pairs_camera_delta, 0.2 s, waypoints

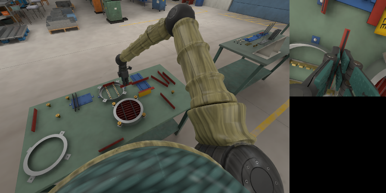R -173 -123 975, 1 65 76, 49 66 -57, 5. Base. Camera 776, 0 -65 -76

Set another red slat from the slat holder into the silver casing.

position x=-40 y=+26 z=-23 rotation rx=-0.1 ry=-0.1 rz=+0.1 grip=-5 | base forward=+0 left=+0 turn_left=+0.0
